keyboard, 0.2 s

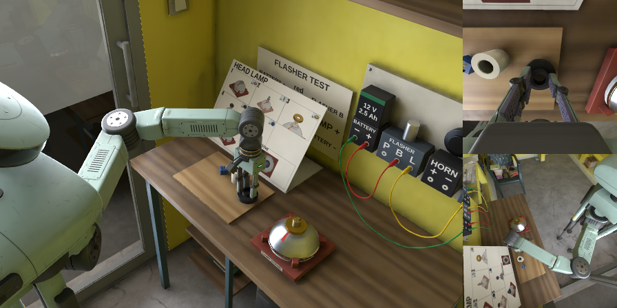R 66 916 955, 0 100 0, 67 0 -75, 32. Base. Camera 965, 1 63 78, 100 -1 0

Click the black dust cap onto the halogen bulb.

> d1 r25 s1 q1 x32
